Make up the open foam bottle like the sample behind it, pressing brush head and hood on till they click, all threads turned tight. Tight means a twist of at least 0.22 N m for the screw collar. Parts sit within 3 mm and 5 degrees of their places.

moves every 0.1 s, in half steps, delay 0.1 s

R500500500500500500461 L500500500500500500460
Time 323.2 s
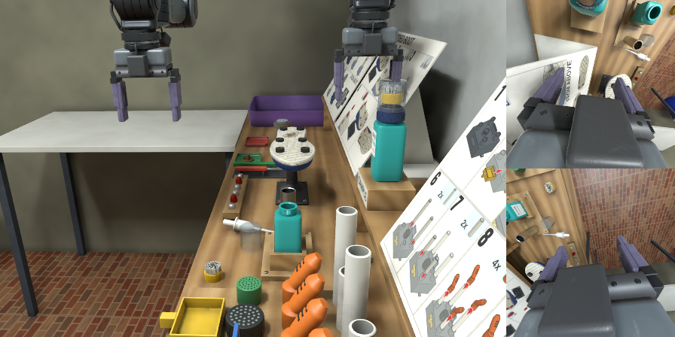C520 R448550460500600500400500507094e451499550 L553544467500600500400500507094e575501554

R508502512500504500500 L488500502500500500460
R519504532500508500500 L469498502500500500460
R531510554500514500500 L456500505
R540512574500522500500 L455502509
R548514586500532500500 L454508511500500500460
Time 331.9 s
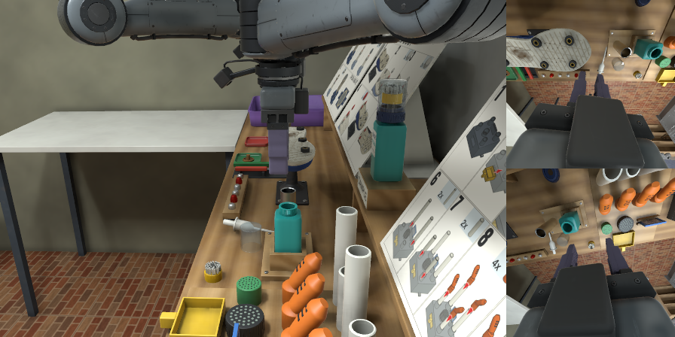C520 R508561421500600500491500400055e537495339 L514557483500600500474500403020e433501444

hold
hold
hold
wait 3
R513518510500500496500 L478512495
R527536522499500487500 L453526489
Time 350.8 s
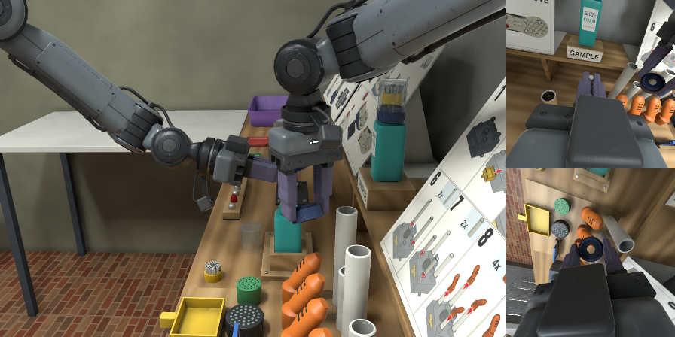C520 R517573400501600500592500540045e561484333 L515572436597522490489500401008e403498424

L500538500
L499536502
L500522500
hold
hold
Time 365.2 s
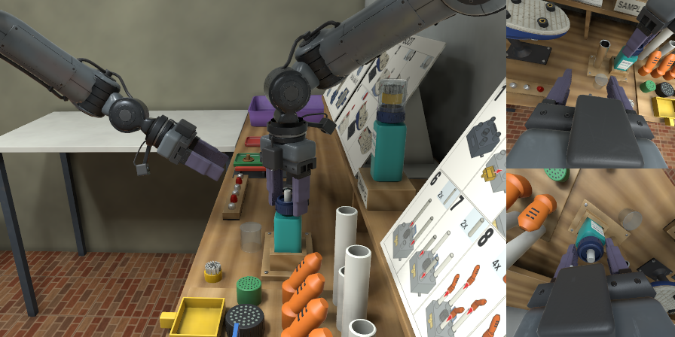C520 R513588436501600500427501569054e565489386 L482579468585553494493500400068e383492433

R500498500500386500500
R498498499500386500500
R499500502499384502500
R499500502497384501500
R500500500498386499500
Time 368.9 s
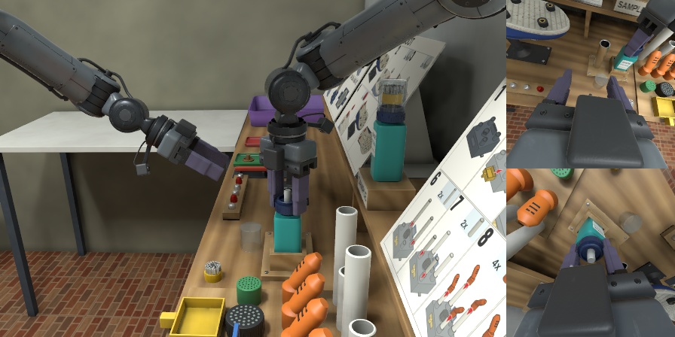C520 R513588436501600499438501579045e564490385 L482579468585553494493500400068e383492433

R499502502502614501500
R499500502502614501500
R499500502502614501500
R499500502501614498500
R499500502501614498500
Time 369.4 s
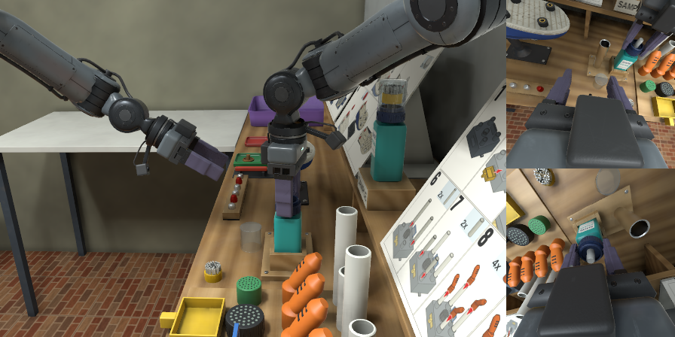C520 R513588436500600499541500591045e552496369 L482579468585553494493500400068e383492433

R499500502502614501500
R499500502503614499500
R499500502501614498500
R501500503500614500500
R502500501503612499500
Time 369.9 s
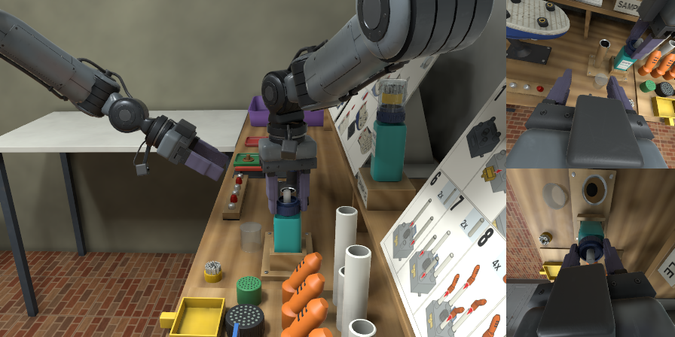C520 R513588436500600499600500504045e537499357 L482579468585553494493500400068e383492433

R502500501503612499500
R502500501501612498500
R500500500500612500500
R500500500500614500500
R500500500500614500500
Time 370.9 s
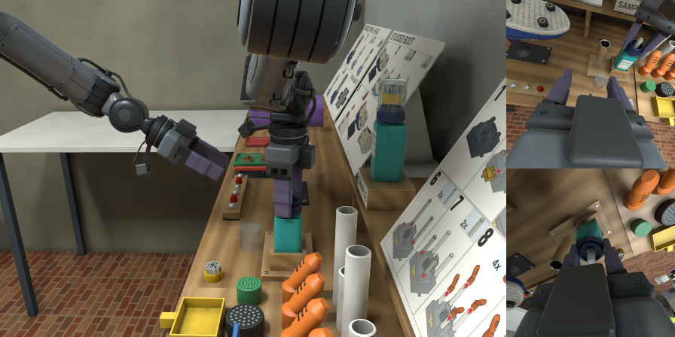C520 R513588436500600500453500412045e509499355 L482579468585553494493500400068e383492433

R500500500500548500500
R500500500500536500500
R500500500500528500500
R500500500500516500500
hold
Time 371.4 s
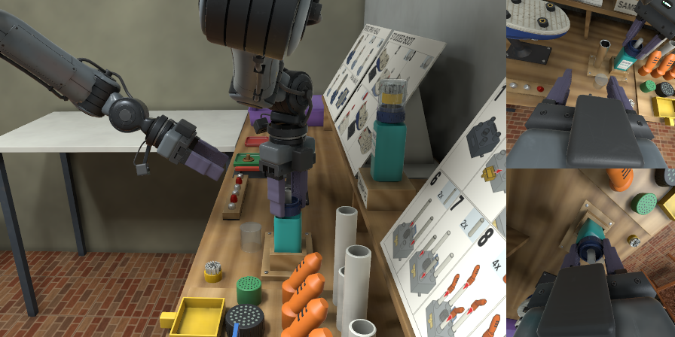C520 R513588436501600499424500434045e501497358 L482579468585553494493500400068e383492433

hold
R500500500500504500513
hold
hold
hold
hold
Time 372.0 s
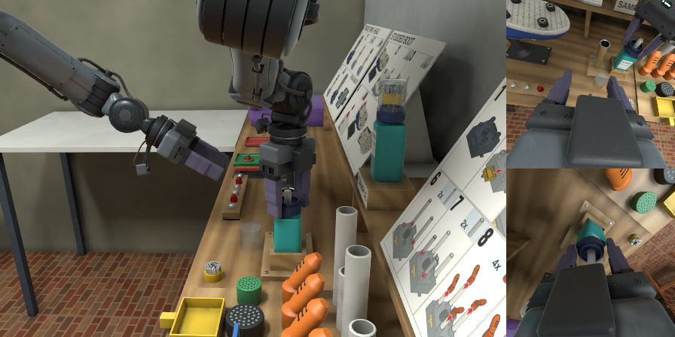C520 R513588436501600499423500436058e500497359 L482579468585553494493500400068e383492433

hold
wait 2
R494472500500492500500
R484448497500480500488
R460452492500448500500e561510469
R436470486500416500500e573510472
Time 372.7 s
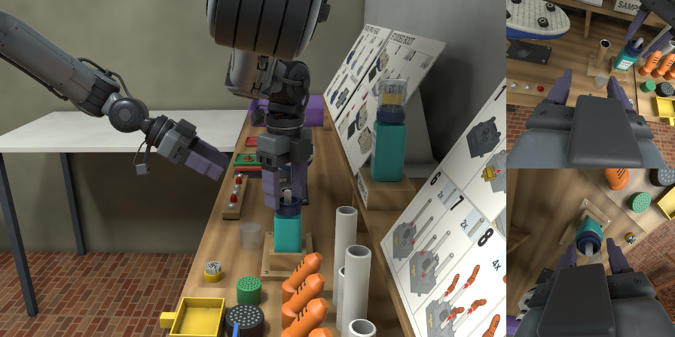C520 R511583436501600500428500431058e504498356 L482579468585553494493500400068e383492433

R425488481497400501500e564506482
R423498482497398501500
R430506486499398502500
R438514487499396502500
R446522488499396502500
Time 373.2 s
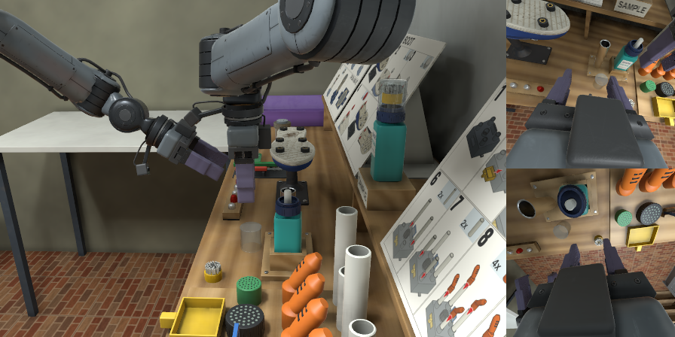C520 R493579432501600500508500400046e520500353 L482579468585553494493500400068e383492433

R454530491499396502500
R463540491499398502500
R468550493499398502500
R474564494499398502500
R482574497499402502500
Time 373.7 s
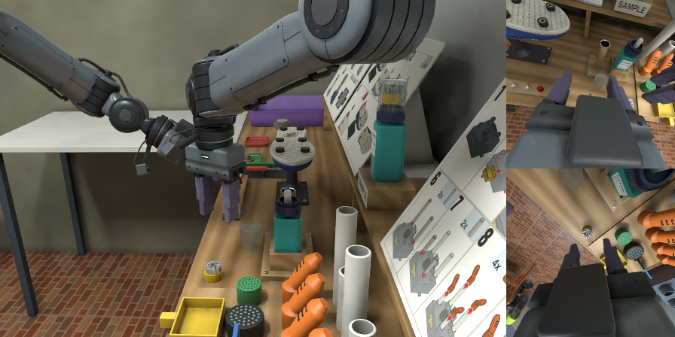C520 R481589429501600500587499451046e525501358 L482579468585553494493500400068e383492433

R486574496499418502500
R490564498499438502500
R492542499500464500500
R498520499500484500500
R499508497
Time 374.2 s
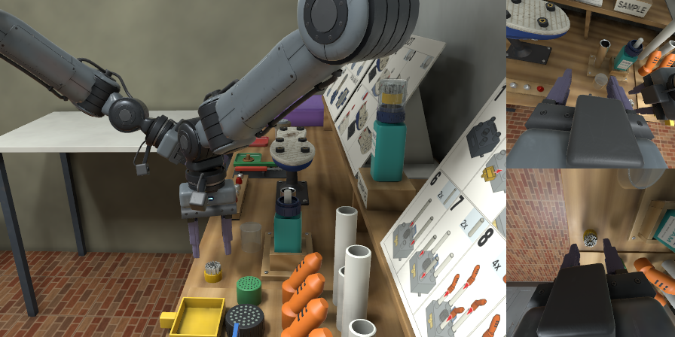C520 R477606428501600500599499516046e525501370 L482579468585553494493500400068e383492433

R502502501
hold
hold
hold
R500516500
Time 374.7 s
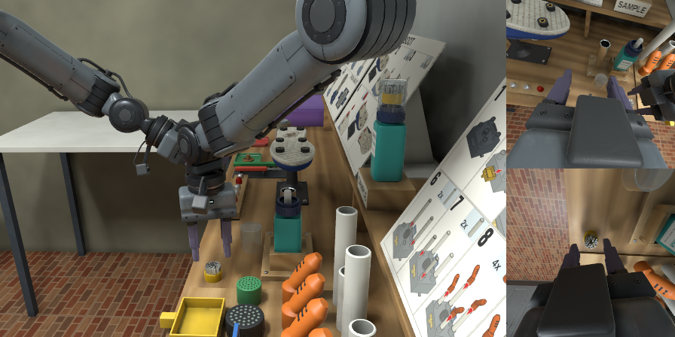C520 R477607428501600500598499518046e525501371 L482579468585553494493500400068e383492433

R502532501
R502536501
R500534500
R498530499
R500526500
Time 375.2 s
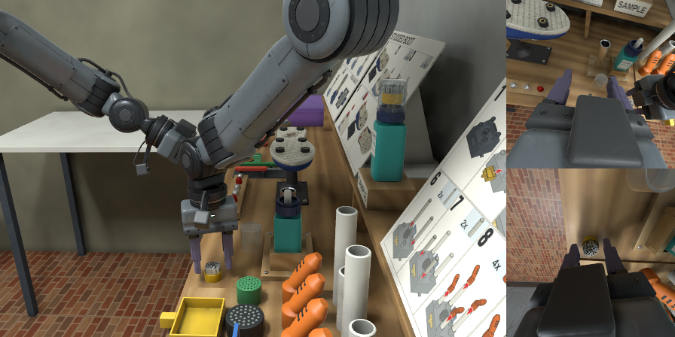C520 R477614428501600500598499518046e521501375 L482579468585553494493500400068e383492433

R502516501
R503506499
hold
R498500499500500500474
hold
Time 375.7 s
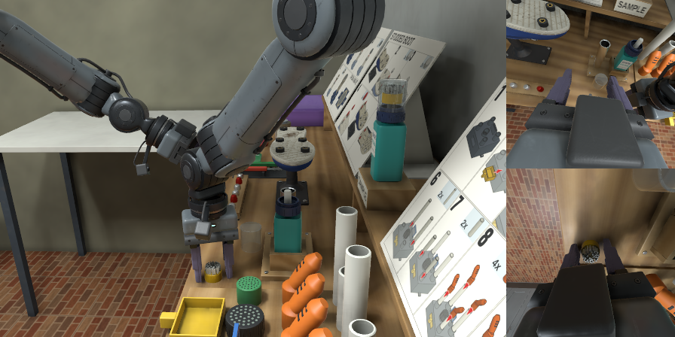C520 R478618428501600500598499518046e519501377 L482579468585553494493500400068e383492433

R500500500
hold
hold
hold
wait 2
R500472500500502500500e521502485
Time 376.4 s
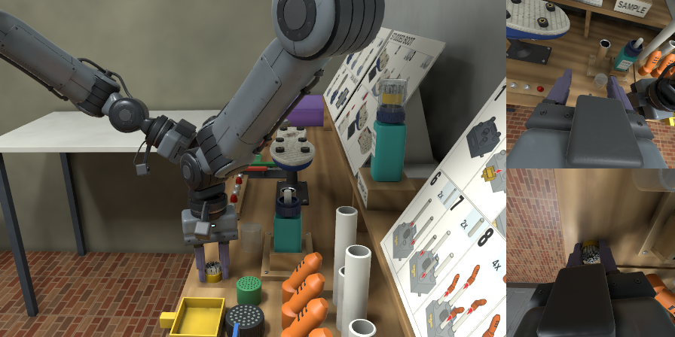C520 R477618428501600500598499518032e519501377 L482579468585553494493500400068e383492433

R502444501500508500500
R506422500500524500500
R506410500500542500500
R510402502500558500500
R516402503500570500500 L496500498
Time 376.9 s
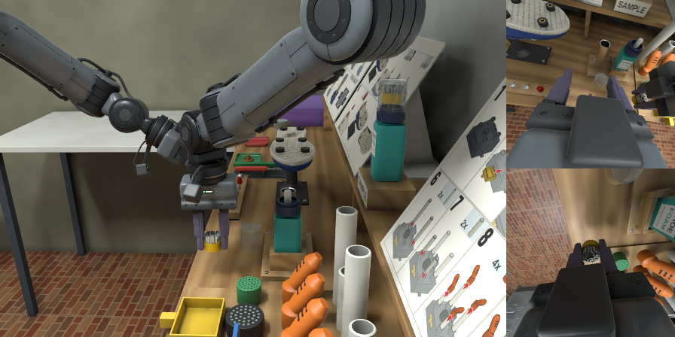C520 R478599428500600500600500495032e526501367 L482579468585553494493500400068e383492433

R526408505498582499500 L476500485
R540418508498592499500 L459500468
R560436512501594498500 L481500442
R581456515499592497500 L519500419
R593476516498582499500 L550504408
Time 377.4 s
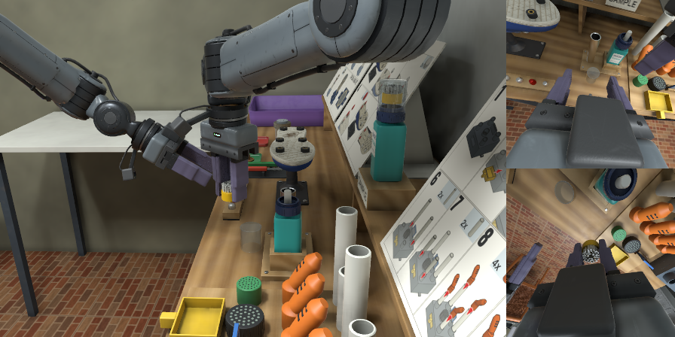C520 R490577431500600500565500424032e527500354 L477579459584553494493500400068e379489428

R591492517500568500500 L560510415
R580498516501550498500 L568526431
R565500515501534498500 L573544446
R541500511501518498500 L572556463
R520500504500508500500 L567560474
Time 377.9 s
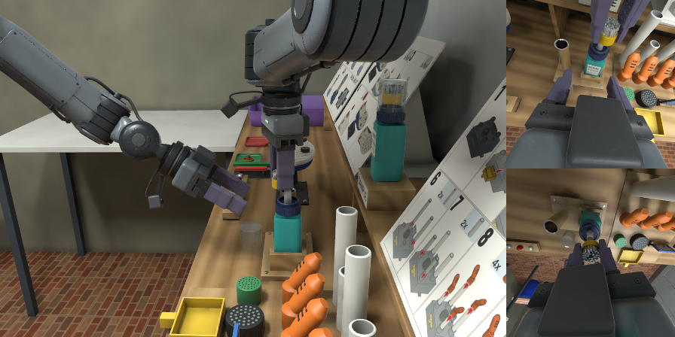C520 R511575436500600500520500402032e521499350 L496586439585553494493500400068e391492418

L561554485
L554542490
L547532496
L540526497499500502476
L525516498
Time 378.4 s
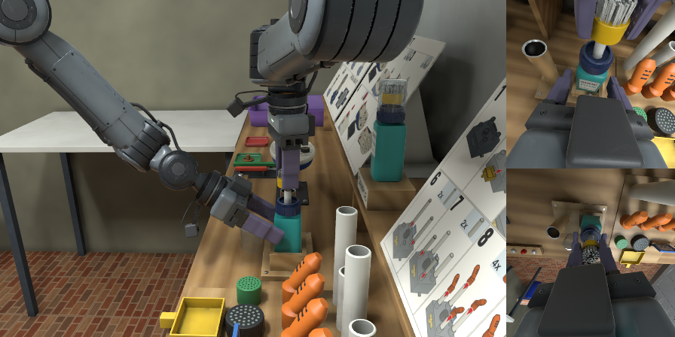C520 R512575436500600500519500402032e520499350 L511598436585553494493500400068e410499424

hold
hold
hold
hold
hold
hold
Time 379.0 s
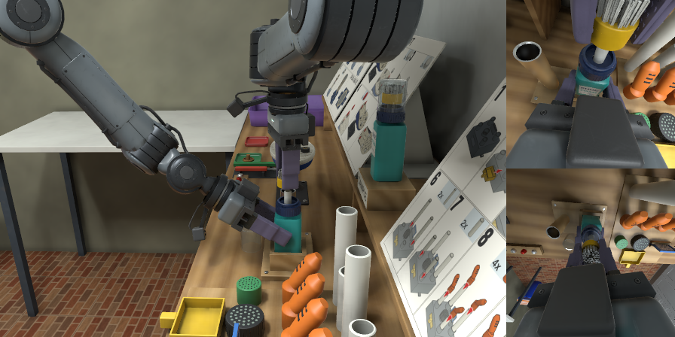C520 R512575436500600500519500402032e520499350 L513600436584553494493500400050e414500426

L500500500500500500490
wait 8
L500502500
hold
hold
L500502500500500500496
hold
L500502500500500500494
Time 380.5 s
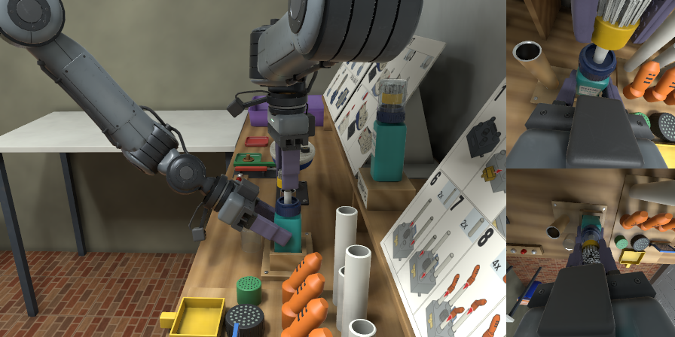C520 R512575436500600500519500402032e520499350 L513600436585553494493500400048e415500426

hold
hold
R503508499
R505516498
R503522497501500498500
R501522498 L500502500502500501490
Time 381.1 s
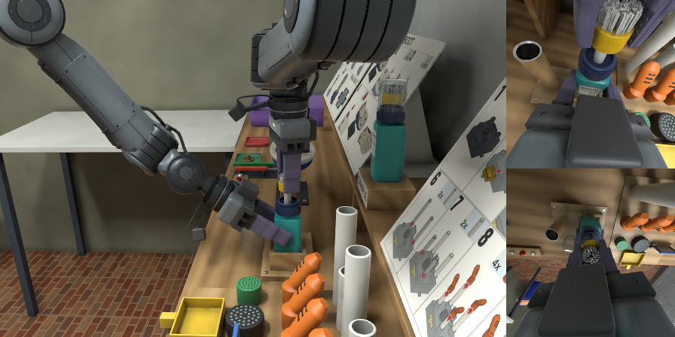C520 R513578436500600500519500402032e519499351 L513600436585553494493499400050e415500426

R500520500
R500520500
R501516498
hold
hold
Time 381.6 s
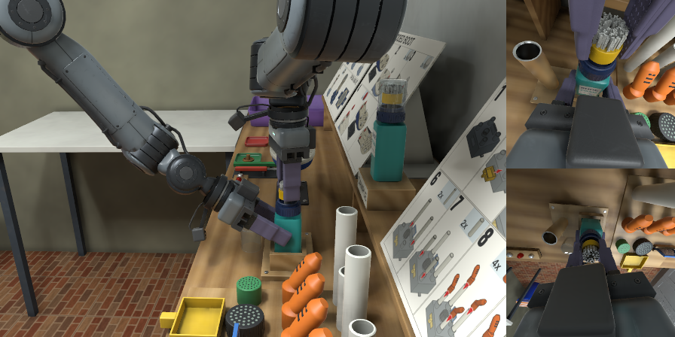C520 R513581436501600500519500402032e518499351 L513600436585553494493499400050e415500426

R501502498
R501498498500500500514 L500502500502500501518
hold
hold
hold
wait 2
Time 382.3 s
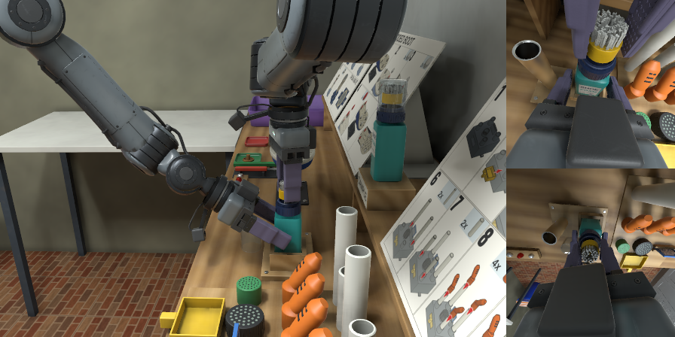C520 R513581436500600500519500402044e518499351 L513600436585553494493500400068e415500426

hold
hold
R497474497 L473484502499500502500
R492450488 L443472506500502506490
R476450464 L412480513502508525500e417478469
R462460441 L404492522506514542500
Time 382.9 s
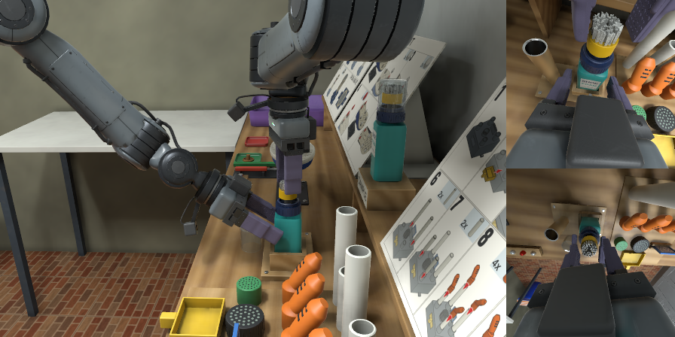C520 R512575435501600500519500402046e521499349 L507597437583555493492500400068e407498423

R454474424 L413500537509518551500
R450484418 L430508557510518559500
R450488418 L460512570514518560500
R453490421 L488514569514518558500
R461492433e555486493 L521514552514516549500
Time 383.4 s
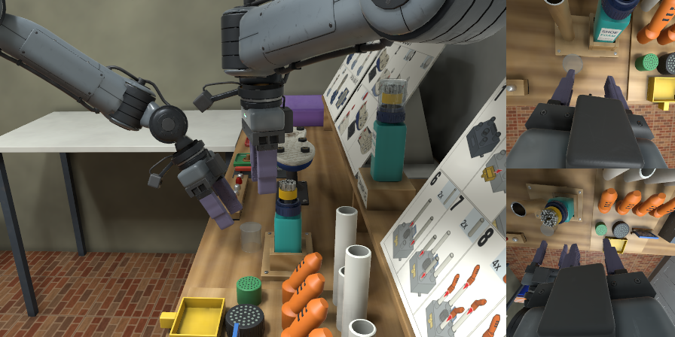C520 R500568415501600500518500402046e535494338 L486597448546588489477500403058e395496426

R469492450 L543512531511512535500
R481494468 L538510512507508520500
R488498482 L519506506504504510500
L506502502
R498500499
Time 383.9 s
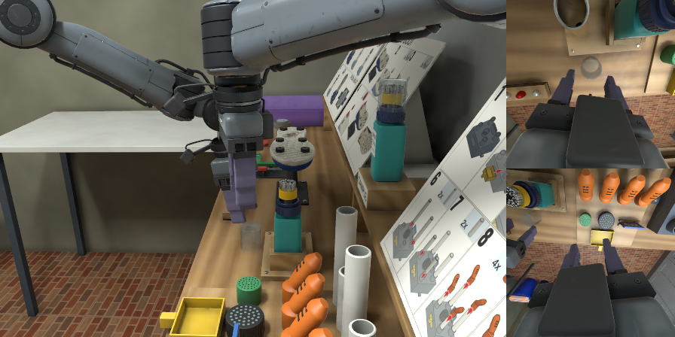C520 R493566402501600500519500402046e546492338 L493600456519598494467500406058e409500435

hold
R498500499
hold
hold
L503520497
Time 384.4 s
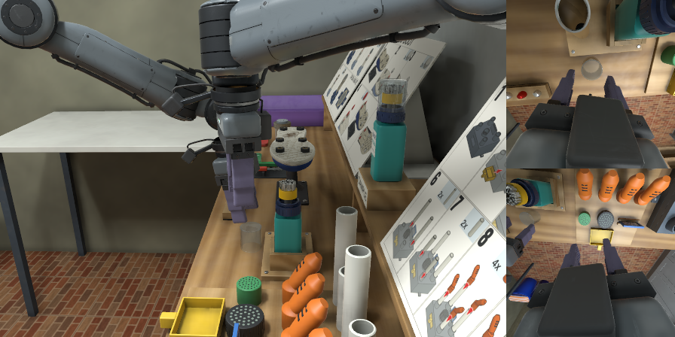C520 R493566402501600500519500402046e546492338 L493600456518598494467500406058e409500436

L507538494
L509540493
L509536495
L506534496
L504530500
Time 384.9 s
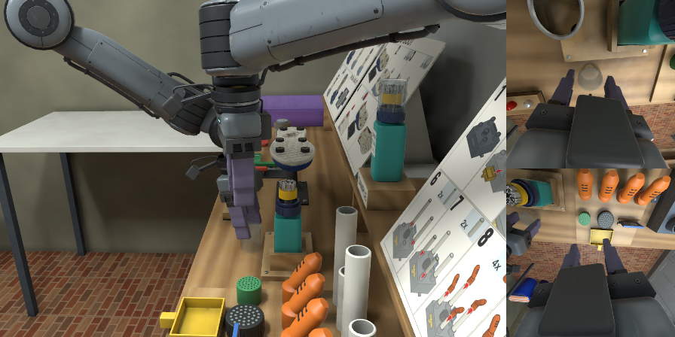C520 R493566402501600500519500402046e546492338 L495610455518598494467500406058e415501438

L503518499
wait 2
L500500500500500500474
hold
L500500500
hold
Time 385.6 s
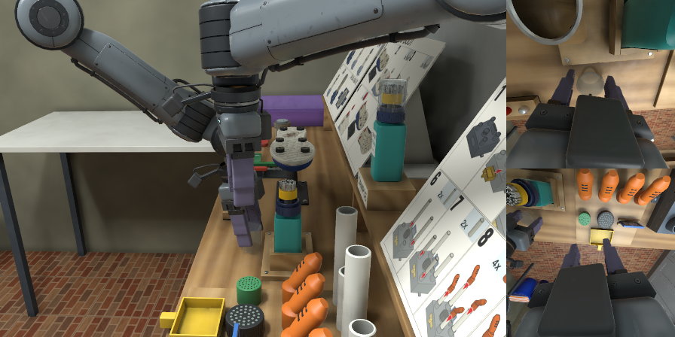C520 R493566402501600500519500402046e546492338 L495613455518598494467500406058e418501439

hold
hold
hold
hold
L500472500
L501438498500502500500
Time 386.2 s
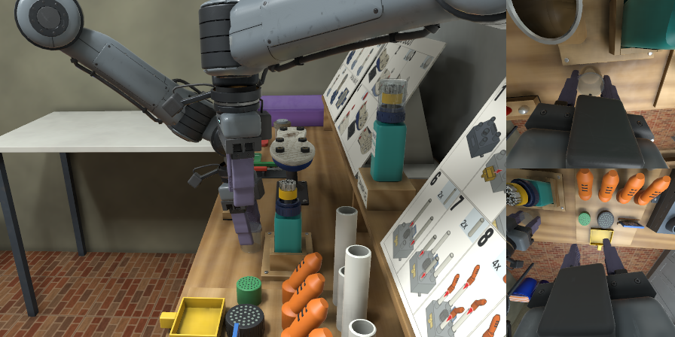C520 R493566402501600500519500402046e546492338 L495612455518598494467500406044e418501439

L502416496500504500500
L503402497500508500500
L506394496499510502500e466492473
L504394495499510502500
L508394492500512500500
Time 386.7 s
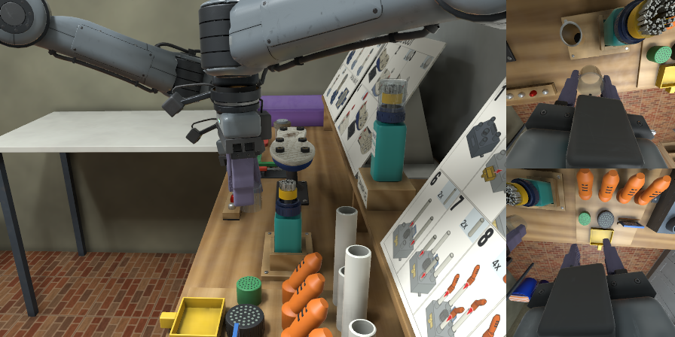C520 R493566402500600500519500402046e546492338 L496587454518598493461500408044e407500434

L508394492500514500500
L519402482500514500500
L532416466500514500500
L550448448499514502500
L563482433499514502500
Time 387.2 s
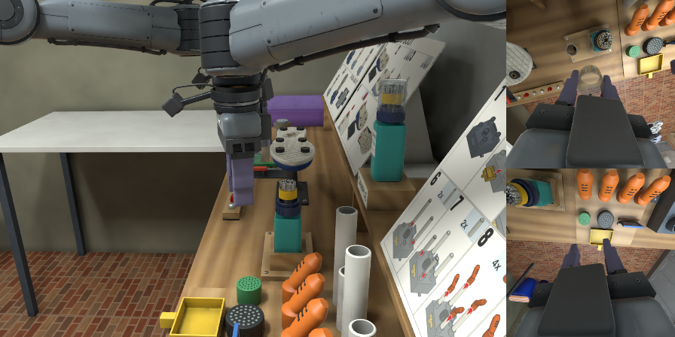C520 R493566402500600500519500402046e546492338 L502561448517598491450501413044e407499425

L558512440500510500500
L539530458499506497500
L521528476
L511518489498502499500
L503508497
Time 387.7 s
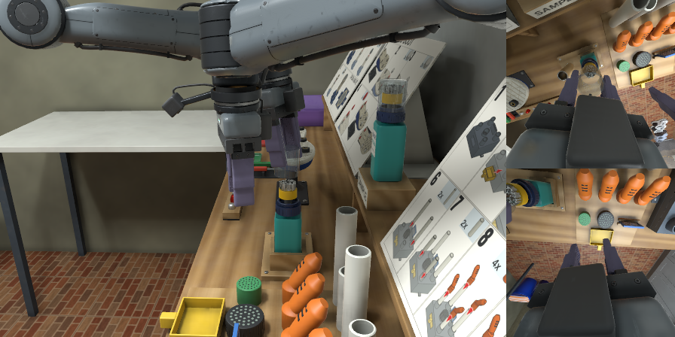C520 R493566402501600500519500402046e546492338 L513565436516598489444500417044e415501433

hold
hold
hold
L502510501
L502524501
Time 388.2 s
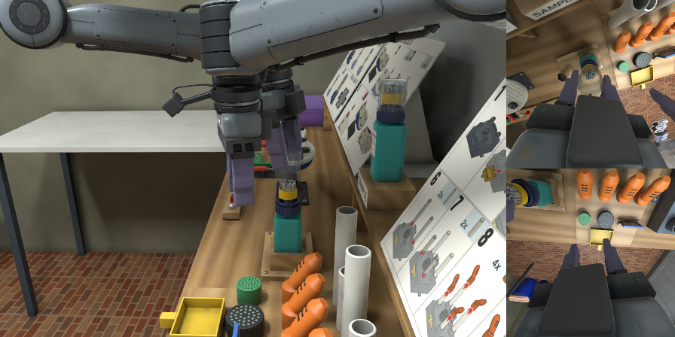C520 R493566402501600500519500402046e546492338 L513566436516598489444500417044e416501433

L500538500
L500546500
L500544500
L500536500
L500528500
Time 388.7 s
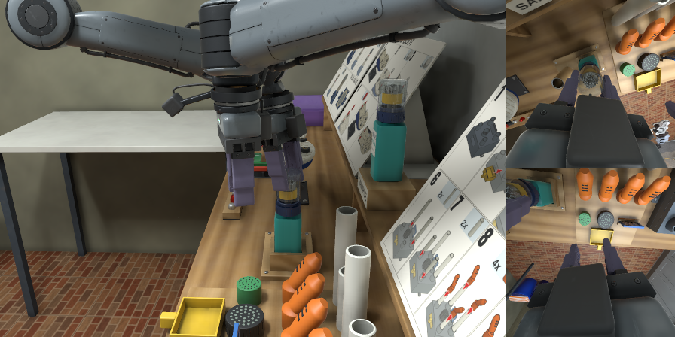C520 R493566402501600500519500402046e546492338 L513577436516598489444500417044e417501436

L500520500
L498512499
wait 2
L498506499
L498500499500500500514
hold
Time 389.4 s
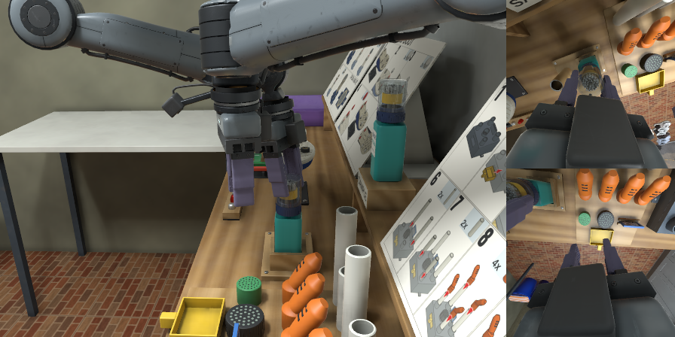C520 R493566402501600500519500402046e545492338 L514579436516598489444500417044e418501437

hold
hold
L501498498
hold
hold
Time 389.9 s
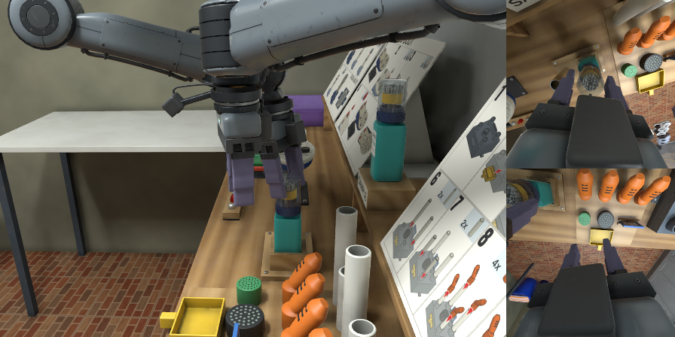C520 R493566402501600500519500402046e546492338 L513579436516598489444500417058e418501437

hold
L497476503
L491452511
L473448532
L457458551
L444476565
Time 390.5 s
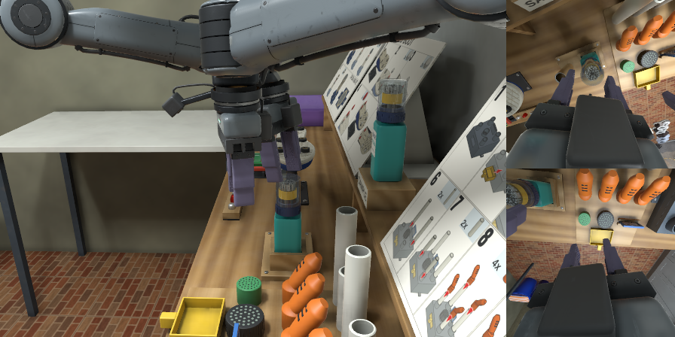C520 R493566402501600500519500402046e546492338 L511570439516598489444500417058e414501434

L439490572
L440494575
L442496571
L452496558
L462498545
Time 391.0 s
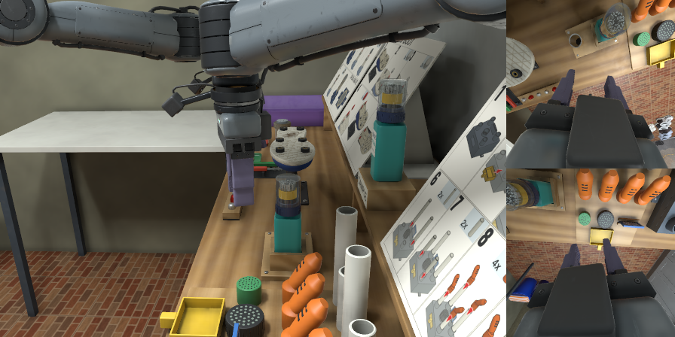C520 R493566402500600500519500402046e546492338 L495566458517598489443500417058e410499422

L477498529
L487500514
L495500507
hold
hold
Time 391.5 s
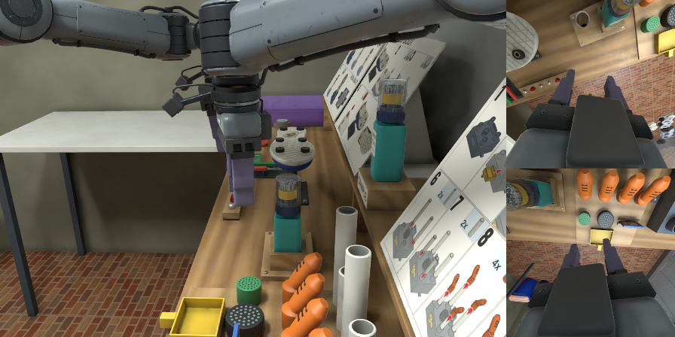C520 R493566402501600500519500402046e546492338 L488566465516598489443500418058e412498418

hold
hold
hold
hold
hold
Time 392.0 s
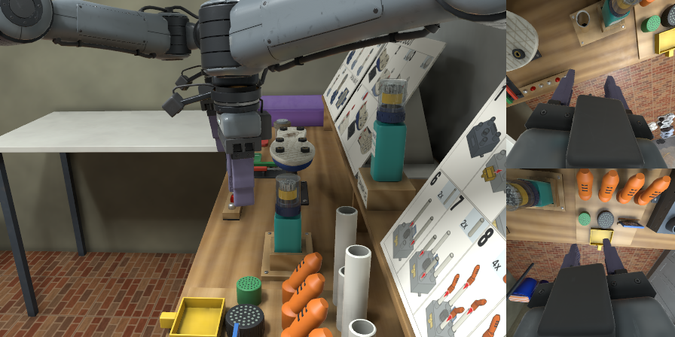C520 R493566402501600500519500402046e546492338 L488566465516598489444500417058e412498419

hold
hold
hold
hold
hold
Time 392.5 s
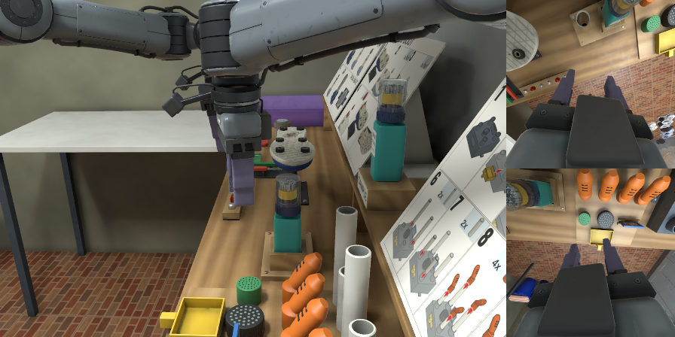C520 R493566402501600500519500402046e546492338 L488566465516598489444500417058e412498419

done
